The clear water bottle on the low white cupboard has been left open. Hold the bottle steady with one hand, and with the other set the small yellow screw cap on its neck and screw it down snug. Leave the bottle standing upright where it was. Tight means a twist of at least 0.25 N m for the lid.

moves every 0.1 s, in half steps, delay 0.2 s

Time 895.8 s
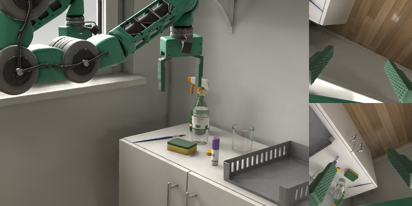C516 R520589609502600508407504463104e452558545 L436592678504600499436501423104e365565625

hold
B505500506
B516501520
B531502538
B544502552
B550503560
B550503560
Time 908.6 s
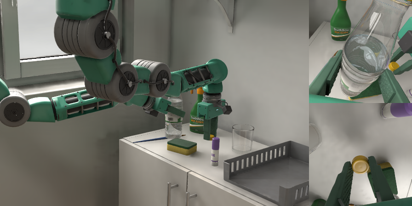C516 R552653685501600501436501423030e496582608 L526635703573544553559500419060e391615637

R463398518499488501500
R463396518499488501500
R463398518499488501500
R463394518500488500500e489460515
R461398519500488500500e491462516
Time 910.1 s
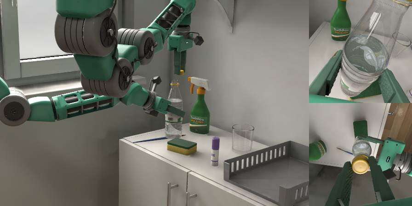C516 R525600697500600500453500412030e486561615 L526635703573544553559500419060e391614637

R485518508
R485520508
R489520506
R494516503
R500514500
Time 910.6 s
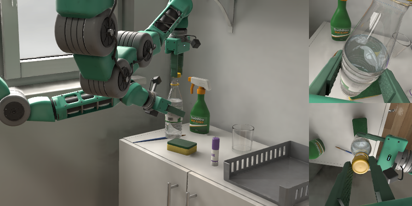C516 R522603699500600500453500412030e485563615 L526635703573544553559500419060e391614637

R501512499
R500512500
R501512501
hold
hold
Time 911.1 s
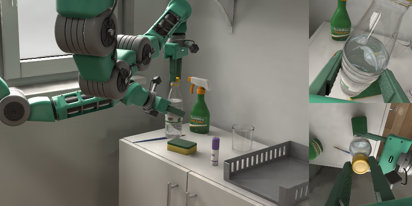C516 R521607699500600500453500412030e484565615 L526635703573544553559500419060e391614637

hold
R500502500500514500500
R500504500499540499500
R500504500499566499500
R500502500501584499500
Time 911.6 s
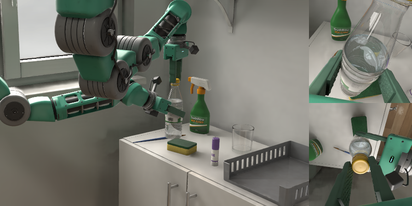C516 R521608699499600500450500413030e484566615 L526635703573544553559500419060e391614637

R500502500501592499500
R500504500500596500500
R501504501500596500500
R501502501500594500500
R500502500500596500500
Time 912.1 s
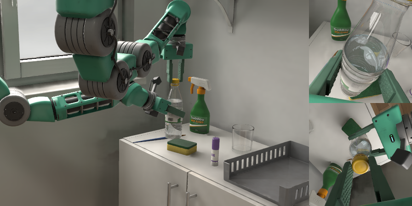C516 R521608699500600500408500462030e485570616 L526636703573544553559500419060e391614637

R500502500500596500500
R500504500500594500500
R500504500500594500500
R500502500500596500500
R500502500500594500500
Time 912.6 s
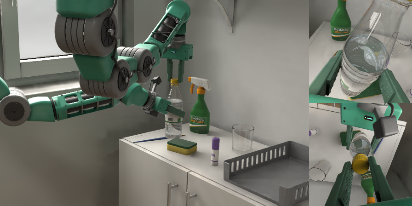C516 R521609699500600500415500553030e485575617 L526635703573544553559500419060e391614637

R500502500500596500500
R500504500499596501500
R500504500499596501500
R500502500500594500500
R500502500500594500500
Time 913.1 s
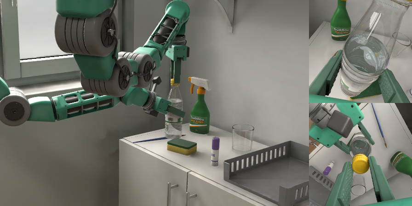C516 R521609699500600500487500599030e486578618 L526635703573544553559500419060e391614637

R500504500500594500500
R500504500500596500500
R500502500500596500500
R500502500500596500500
R500502500500594500500
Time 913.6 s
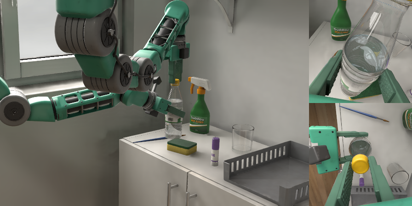C516 R521609699500600500560500580030e486582619 L526636703573544553559500419060e391614637

R500502500500594500500
R500502500500590500500
R500504500500576500500
R500504500500562500500
R500502500501548501500 L500496500501498499500
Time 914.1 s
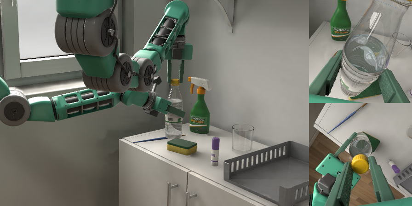C516 R521609699500600500600500498030e486582619 L526635703573544553559500419060e391614637

R500502500501540501500
R500502500500528500500
R499502501500518500500
R500500500500496500500 L500498500500500500500
hold
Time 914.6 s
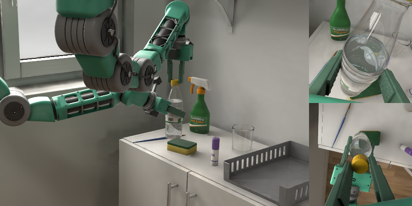C516 R521609699500600499591500459030e486582619 L526636702573544552558500419060e391614637

hold
hold
hold
R500500500500498500513
hold
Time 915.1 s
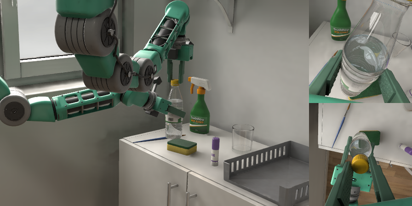C516 R521609699500600500591500460030e486582619 L526636702573544553559500419060e391614637

hold
hold
hold
hold
R501494501
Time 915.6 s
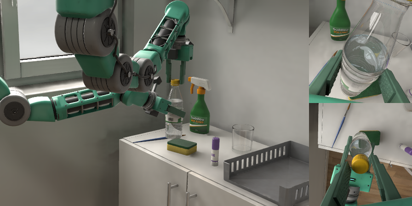C516 R521609699500600500592500460043e486582619 L526635702573544552558500419060e391614637

R501476501
R503458497503500497504
R510450482512500492500e493486472 Le500502500
R518456468521500486507e490518454 L504498504
R525472458525500482500e486544441 L525498514
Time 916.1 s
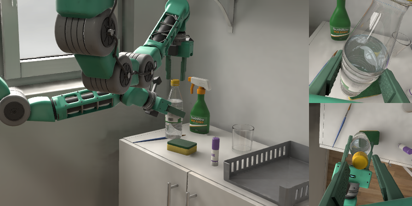C516 R521606699500600500592500460043e486578619 L526636702573544552558500419060e391614637

R525486458526500480503e483560439 L548496527e523490510
R528492457529500480500e484568437 L566496538e567466528
R528490457527500482500 L574496543500498500500
R526490456527500482500 L580494545
R526492456527500479504 L574502543
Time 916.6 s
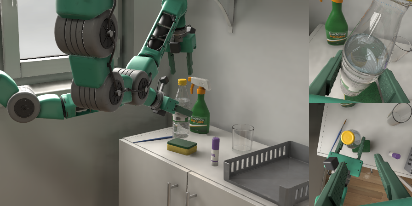C516 R527598688516596523591494460052e482590604 L535636708573544552558500419060e400611641

R523492456527500479500 L555516531
R523490456527500482500 L534532519
R523488456527500482500 L515542508
R522488458525502482504 L504538501
R518490465522502485500 L500532500
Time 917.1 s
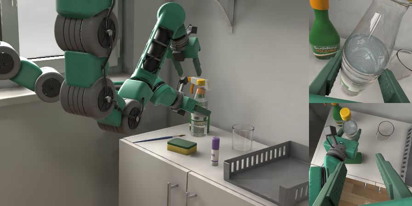C516 R534595677533582547590488458056e477606587 L551640717573544553559500419060e418597649

R513492474516500488500 L500522500
R509494487510500492500 L501508501
R503498497
hold
hold
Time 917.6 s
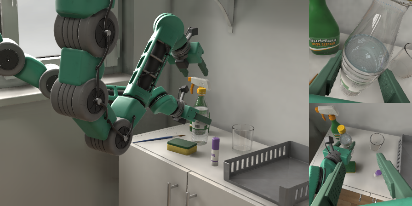C516 R538592668542568560588485455060e471613574 L552646717573544553559500419060e421596650

L500498500
hold
hold
hold
L500500500500500500528
